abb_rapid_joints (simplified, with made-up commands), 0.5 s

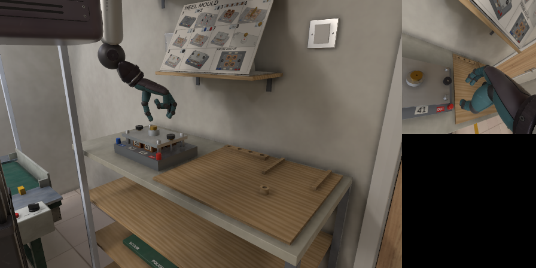R joints -47 66 2 118 62 -46 4, 388 199 188, 10 -3 -99, 95 -29 10, 47, tips 15 16 124, 24 77 125, 7 78 126, -10 40 66, -21 39 60. Torso joints 976. Base. Camera -9 -557 380, 58 76 -29, 80 -60 -1
MoveAbsJ [-46.8,66.3,1.9,117.8,62.0,-46.4,3.9], v10, fine, tool0;
g_MoveTo 46.5;
Set_thumb [15.4,16.0,124.3];
Set_index [24.0,77.3,125.0];
Set_middle [6.6,77.8,125.5];
Set_ring [-9.8,40.3,66.2];
Set_little [-21.4,39.2,59.9];
Set_torso [976.2];
Set_base [0.0,0.0,0.0];

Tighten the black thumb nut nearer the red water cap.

MoveAbsJ [-37.1,61.3,-3.9,135.8,5.5,-54.7,8.3], v150, fine, tool0;
Set_thumb [15.3,16.2,124.3];
Set_index [23.8,77.7,125.0];
Set_middle [6.6,77.3,124.7];
Set_ring [-9.8,40.5,66.2];
Set_little [-21.3,39.2,59.9];
